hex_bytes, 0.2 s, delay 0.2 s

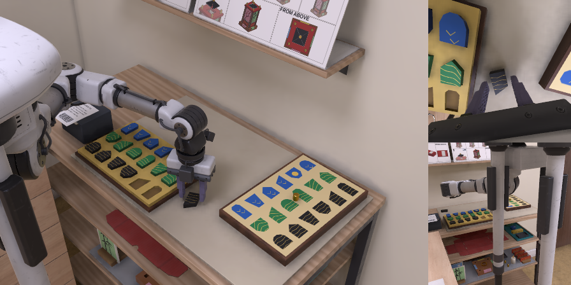R -51 884 940, 1 100 0, 96 -1 -29, 44. Base. Camera 1722, 0 61 79, 100 -1 0

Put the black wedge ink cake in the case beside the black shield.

80580781380080080099B800800800
